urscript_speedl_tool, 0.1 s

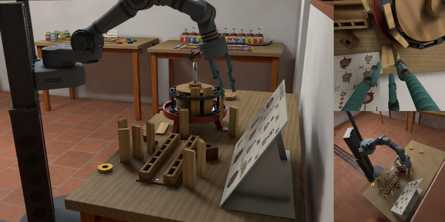R 216 356 1277, 30 95 -4, -34 15 93, 42. Base. Camera 556, -1 32 95, 100 2 0

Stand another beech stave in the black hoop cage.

speedl(in_tool([-0.159, 0.082, -0.176, -0.02, -0.03, -0.06]), a=5)
rq_move(192)
set_base([0.000, 0.000, 0.00])
